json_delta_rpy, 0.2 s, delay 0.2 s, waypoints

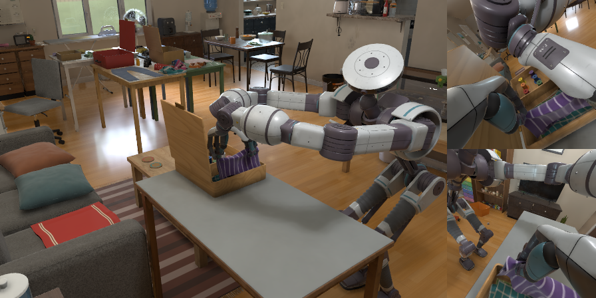R 646 -216 161, -29 -6 -96, -21 98 0, 0, tips 22 47 154, 30 63 155, 6 59 154. L 819 -203 184, 2 1 -100, -20 98 0, 0, tips 21 -55 150, 30 -67 153, 6 -67 153. Base. Camera 1440 1294 915, -36 -84 -40, -91 41 -3

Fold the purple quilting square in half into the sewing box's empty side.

{"right": {"position": {"x": -1.9, "y": 4.1, "z": -27.6}, "rotation": {"roll": 0.5, "pitch": -0.5, "yaw": 0.0}, "thumb": {"thumb_x": 1.3, "thumb_y": 21.1, "thumb_z": -7.7}, "index": {"index_x": -1.4, "index_y": -15.3, "index_z": -6.1}, "middle": {"middle_x": 0.6, "middle_y": -5.2, "middle_z": -2.9}}, "left": {"position": {"x": -0.7, "y": -0.1, "z": -29.7}, "rotation": {"roll": -0.3, "pitch": 0.3, "yaw": -0.1}, "thumb": {"thumb_x": 2.6, "thumb_y": -8.4, "thumb_z": -3.1}, "index": {"index_x": -0.6, "index_y": 7.1, "index_z": -2.8}, "middle": {"middle_x": 0.2, "middle_y": 2.3, "middle_z": -1.1}}, "base": {"forward": -0.1, "left": 0.1, "turn_left": 0.0}}
